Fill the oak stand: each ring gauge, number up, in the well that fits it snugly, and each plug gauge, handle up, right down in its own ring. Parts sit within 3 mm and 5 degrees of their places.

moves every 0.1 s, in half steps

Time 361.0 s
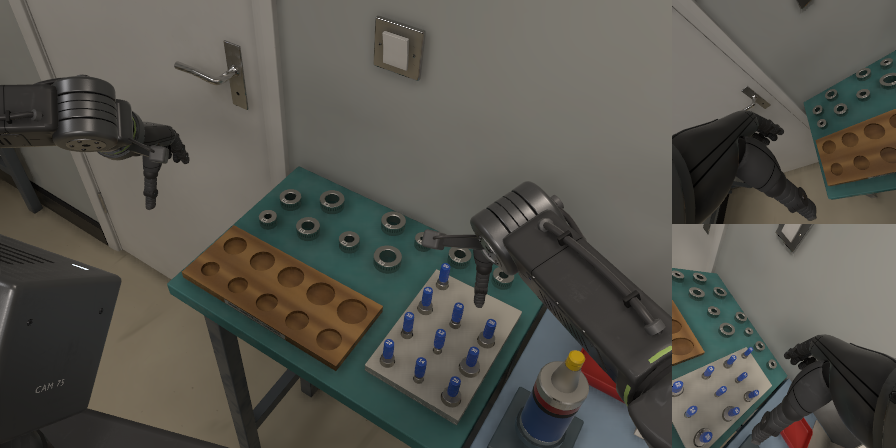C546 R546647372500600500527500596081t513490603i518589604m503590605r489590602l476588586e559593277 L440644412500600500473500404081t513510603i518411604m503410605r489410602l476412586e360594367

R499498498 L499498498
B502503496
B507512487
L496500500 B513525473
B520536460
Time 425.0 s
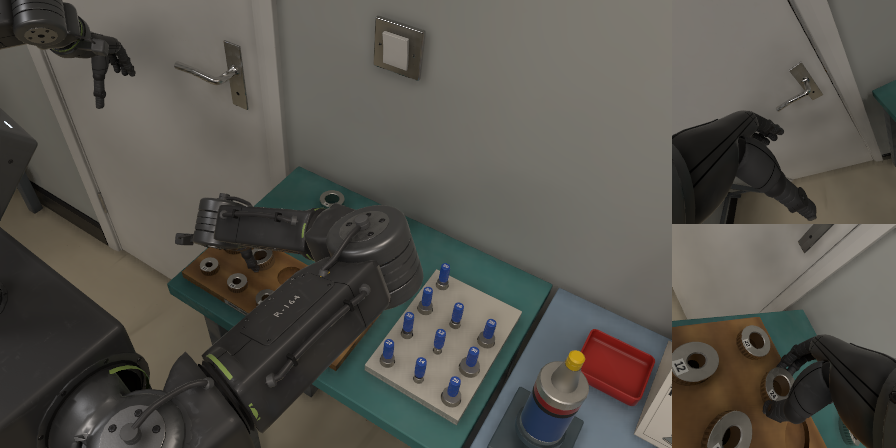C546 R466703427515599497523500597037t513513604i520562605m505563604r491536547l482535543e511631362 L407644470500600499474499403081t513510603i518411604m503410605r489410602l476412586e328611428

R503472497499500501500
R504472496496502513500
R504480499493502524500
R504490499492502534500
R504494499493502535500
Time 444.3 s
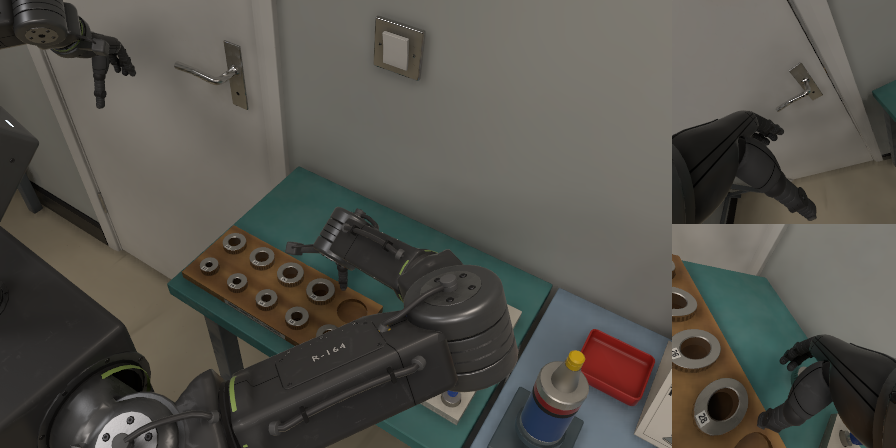C546 R507699418500600499520501598062t512501605i520577606m505576606r492534553l482534546e529621332 L407644470500600499474499403081t513510603i518411604m503410605r489410602l476412586e328611428

R602510562501480499500r500501503l500500501e499534518
R589510555501482499500r500500502l500500501e499544521
R571508542503486500500l500500501e497538523
R544506527l501500501e496522518
Rl501500501
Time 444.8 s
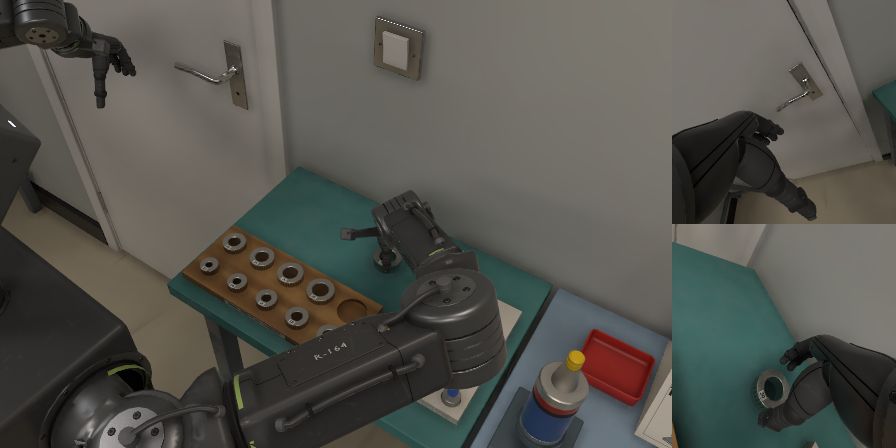C546 R522701428500600500509500600062t512502605i520577606m505576606r492534555l482533548e528627336 L407644470500600499474499403081t513510603i518411604m503410605r489410602l476412586e328611428

Rl500500501
Rl500500501
Rl500500501
R500498497
R500510497t500505500i500496500m500495500l501499501
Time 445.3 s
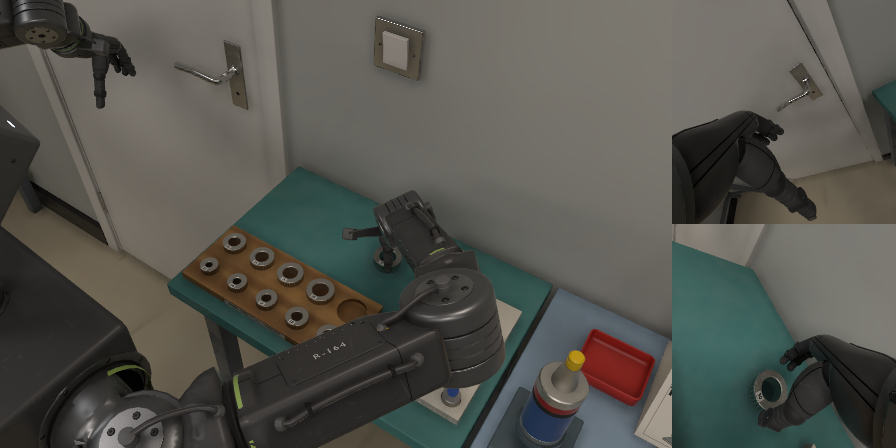C546 R522701428500600500509500600061t512502605i520577606m505576606r492534555l482533549e528627336 L407644470500600499474499403081t513510603i518411604m503410605r489410602l476412586e328611428

R500528497
R499534496m500495500
Rt500504500i500496500m500495500
R500506497t500504500m500495500
R500498497t500504500i500496500m500495500
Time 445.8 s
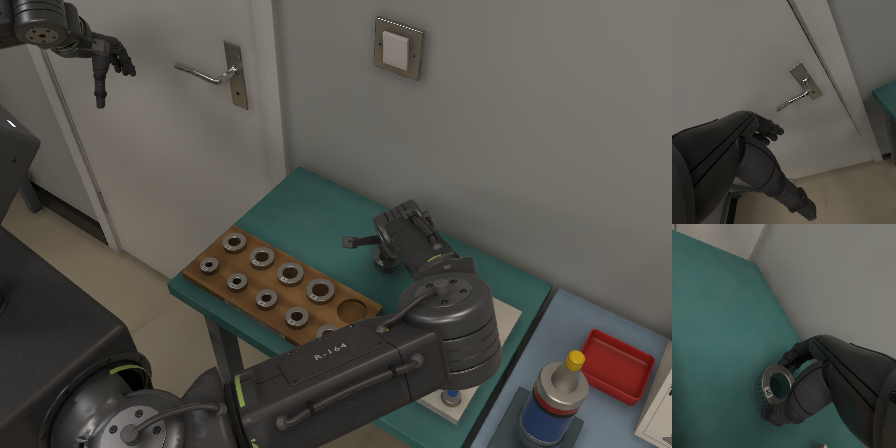C546 R522705428500600500509500600047t512509605i520570606m505568606r492534555l482533550e528629337 L407644470500600499474499403081t513510603i518411604m503410605r489410602l476412586e328611428

Rt500504500i500496500m500495500
Rt500499500i500496500m501500500
Ri500495500
Rt500503500i500499500m500497499
Rt501510499i500498499m500494498r500500499l500500499
Rt501516498i499496499m500492498r500500497l500500498
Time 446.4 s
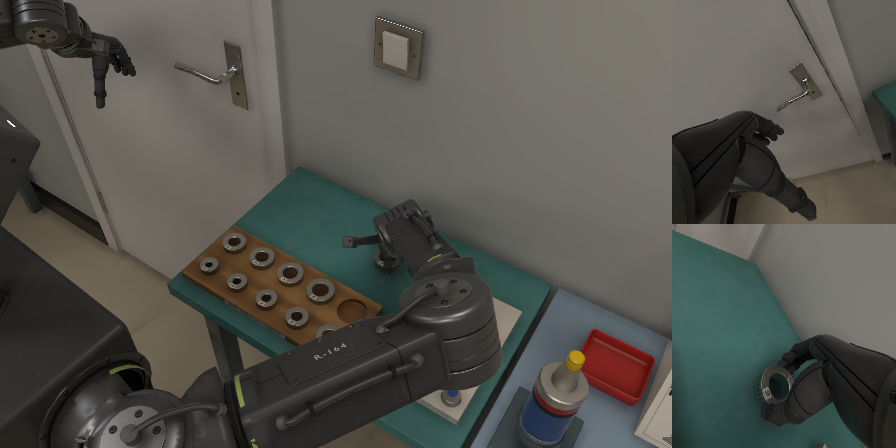C546 R523705428500600500509500600045t513509604i520567605m505566605r492534555l482533549e528629337 L407644470500600499474499403081t513510603i518411604m503410605r489410602l476412586e328611428

R496488493499500499500t501517498i499494499m500492498
R492472483497500500500t501517498i499492499m500491498l501500498
R476462459494500500500r500500498l501500498
R458464426492498500500r500500498e514464449
R441474398490498501500r500500498l500500498e517468435
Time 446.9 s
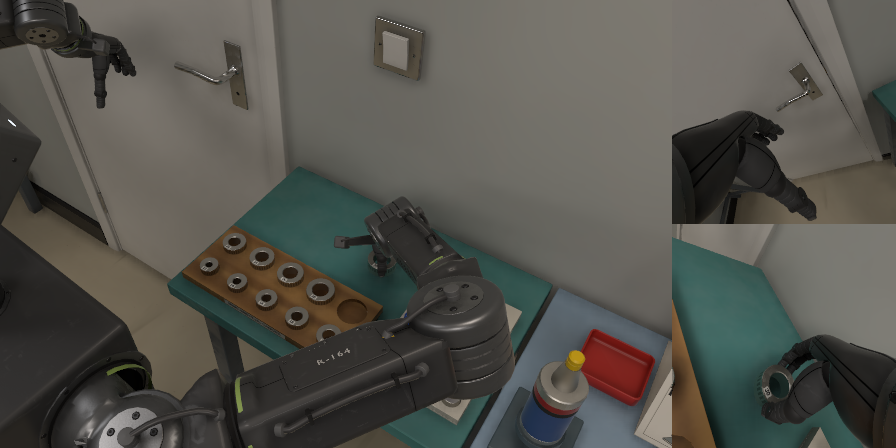C546 R518700420500600497509503600044t513510605i520567605m505566605r492533551l483533546e529626332 L407644470500600499474499403081t513510603i518411604m503410605r489410602l476412586e328611428

R432484381487498501500e517472426
R432490384489498503500t500516498r500500498l500500498e514482429
R442494400489498503500e508486443
R458496426
R475498458493498501500
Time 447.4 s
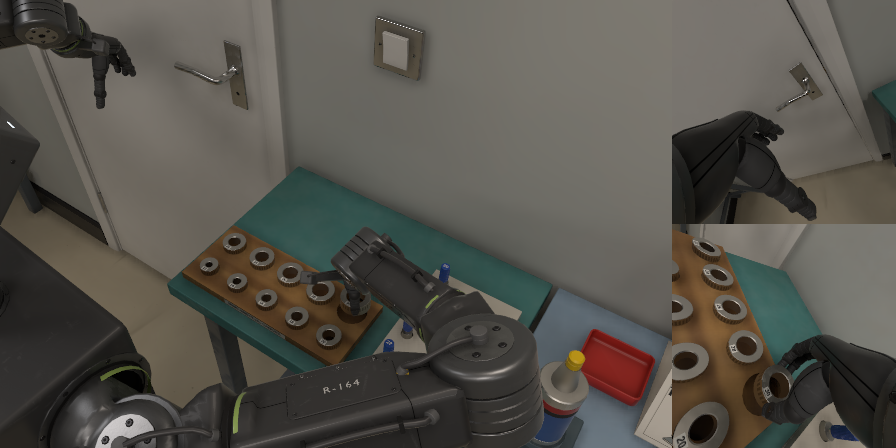C546 R507699400500600491508509599044t512510605i520567605m505566605r492533549l482533544e532622318 L407644470500600499474499403081t513510603i518411604m503410605r489410602l476412586e328611428

Rr500501499l500501499
hold
hold
hold
R500506497r500501499l500501500
R500512497500498500500
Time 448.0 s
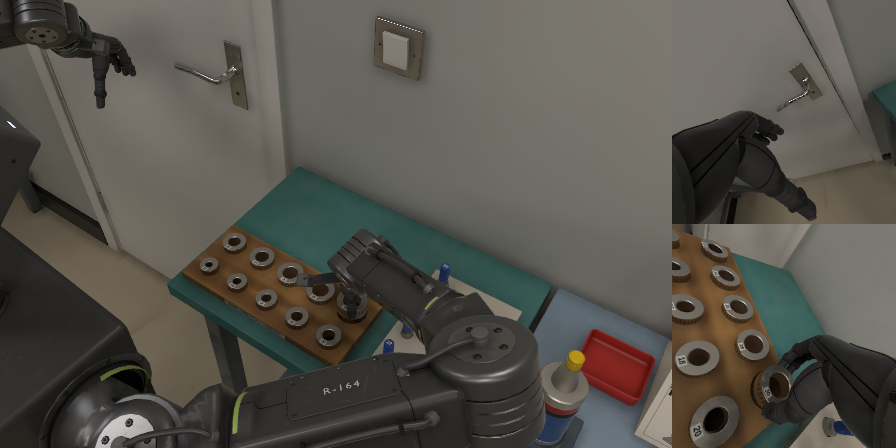C546 R506699399499599489507511599044t512510605i520567605m505566605r492534548l482534543e532621317 L407644470500600499474499403081t513510603i518411604m503410605r489410602l476412586e328611428

R500514497
R499510499
R499506501r499501499l500501499
R499502504501500499500
R500502503508500497500
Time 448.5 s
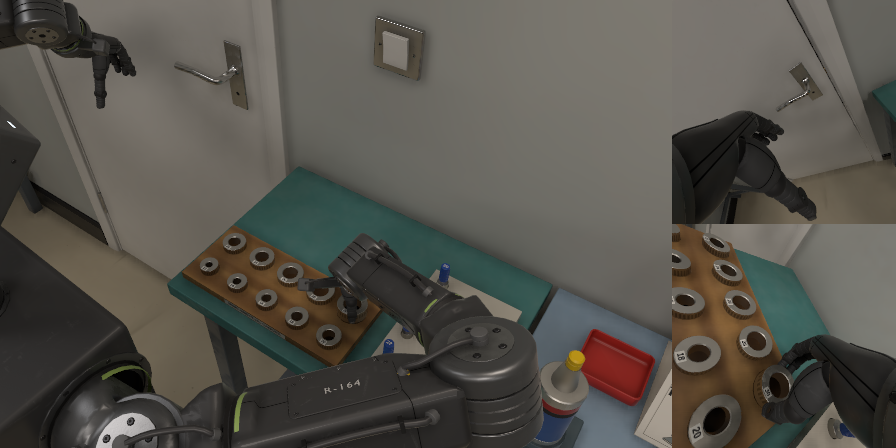C546 R506701399499599489506511599044t512510605i520567605m505566605r491536547l482535543e532623318 L407644470500600499474499403081t513510603i518411604m503410605r489410602l476412586e328611428

R500502497516500499500
R499504493518500499500
R500506492516500499500
R499508493
R499506493506500500500
